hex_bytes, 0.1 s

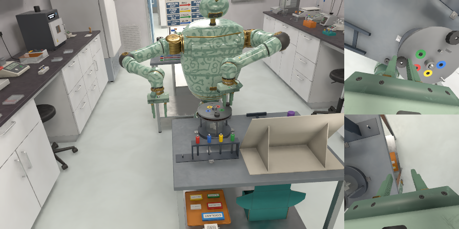R -110 676 1201, 1 98 -20, -100 0 -4, 50. L 258 661 1262, 0 100 -1, -96 0 -26, 27. Base. Camera 821, -3 49 87, 100 7 0

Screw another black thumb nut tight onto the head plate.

8008008008008008008B980180480080A7F5ACEFFF800800800
